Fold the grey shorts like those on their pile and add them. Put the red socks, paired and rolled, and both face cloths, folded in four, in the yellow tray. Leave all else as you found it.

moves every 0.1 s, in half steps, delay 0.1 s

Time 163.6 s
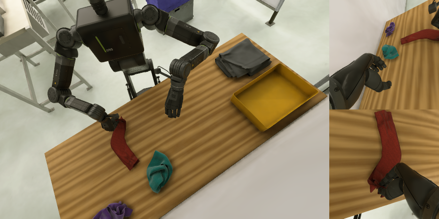C565 R390731334508580560489560421002t515527624i520543623m504544625r488546622l472590609e319681363 L486681331500600500536500593045t515483625i521423625m504423625r487424621l473421609e536661415

R497504487526500496500
R497504487523500496500
R497506487523500496500
R497508487526500496500
R497510487526500496500
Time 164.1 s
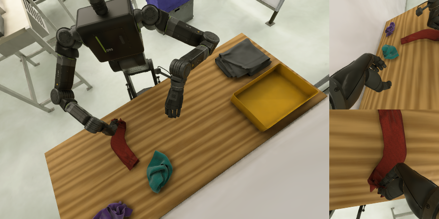C565 R389733330511561579492579440002t515527624i520542623m504544624r488546622l472590609e326681359 L486681331500600500536500593045t515483625i521423625m504423625r487424621l473421609e536661415

R497510487524500498500
R497512487524500498500
R497512487524500498500
R498506494514500498500
hold
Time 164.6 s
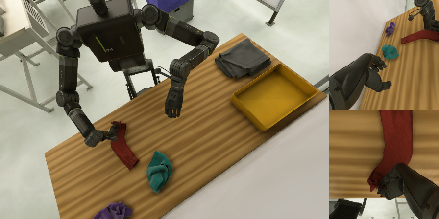C565 R389735327512543590494590458002t515527624i520542623m504544624r488546622l472590609e336680356 L486681331500600500536500593045t515483625i521423625m504423625r487424621l473421609e536661415

hold
hold
R498500507496500501500
R500500513491500502500
R501500517488500502500
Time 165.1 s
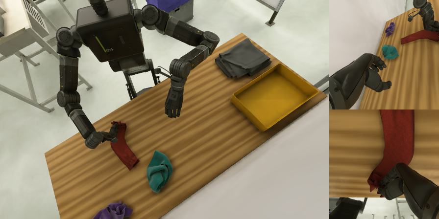C565 R389735329512546588493589455002t515527624i520542623m504544624r488546622l472590609e334681357 L486681331500600500536500593045t515483625i521423625m504423625r487424621l473421609e536661415

R500500516487500500500e475500508
R500500516487500500500
R500500516487500500500
R500502516486500502500
R499504514486500502500
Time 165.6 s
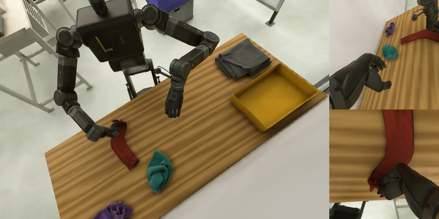C565 R390736332511555583493583445002t515527624i520542623m504544624r488546622l472590609e327682360 L486681332500600500536500593045t515483625i521423625m504423625r487424621l473421609e536661415

R500504513486500502500
R501506510483500501500
R499506508483502501500
R501506507484500503500
R500506506484500503500
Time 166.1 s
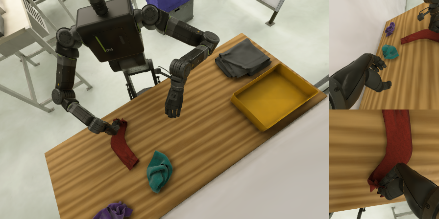C565 R390738334510567573491574433002t515527624i520543623m504544624r488546622l472590609e323683362 L486681332500600500536500593045t515483625i521423625m504423625r487424621l473421609e536661415

R498506504486500502500
R497504500490500501500
R498502494494500500500
R498502491497500500500
R498500488
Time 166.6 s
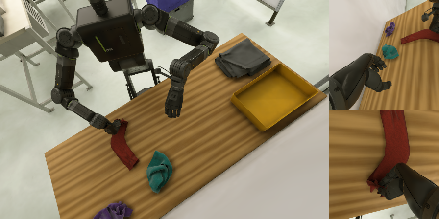C565 R390740333509574567490567427002t515527624i520543623m504544625r488546622l472590609e322683363 L486681331500600500536500593045t515483625i521423625m504423625r487424621l473421609e536661415

hold
R499498498
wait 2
Rt501516495i500496498m500499498r499502500l500498501
Rt501510498i501509503m500508500r499510501l500491502
Rt500503500i500516503m500520503r499513500l501482501
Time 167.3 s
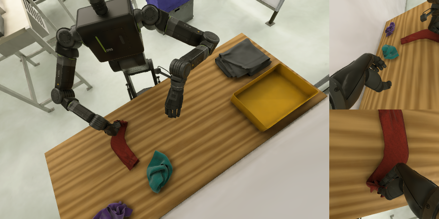C565 R390741332509574566490567426002t515527624i521543623m504545624r487547622l472589609e322683363 L486681331500600500536500593045t515483625i521423625m504423625r487424621l473421609e536661415

Rt500500501i501519503m500515501r500513500l501482500
Ri500517500m500512500l501491499
Rm500505499l500498500
Ri500504499r500505500l500497499
Rm500502500l500497499
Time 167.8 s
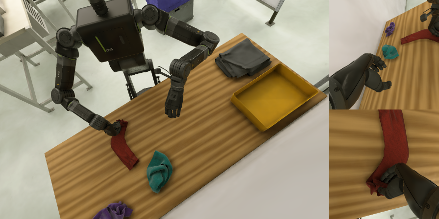C565 R390741332509574566490567426022t515528625i521566625m504564625r487562622l472571610e322683363 L486681331500600500536500593045t515483625i521423625m504423625r487424621l473421609e536661415

hold
hold
hold
Rm500502501
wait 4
R498498491
R496498483
R496496480
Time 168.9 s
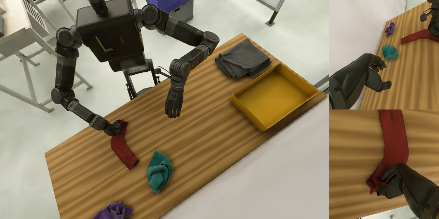C565 R389740330509574566490567426023t515528625i521565625m504565626r487566622l472568609e323683362 L486681332500600500536500593045t515483625i521423625m504423625r487424621l473421609e536661415

R496496480m500501500
R496494480
R496494480
R496492480
R497492481m500499500
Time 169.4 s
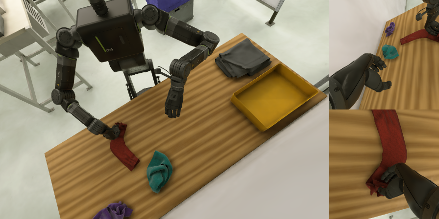C565 R389740324509574566490567426023t515528625i521565625m504566626r487566622l472568609e325681360 L486681331500600500536500593045t515483625i521423625m504423625r487424621l473421609e536661415

R496490483497500500500
R496488483494500500500
R494486484493500501500
R497484487493500501500
R498482488494500502500
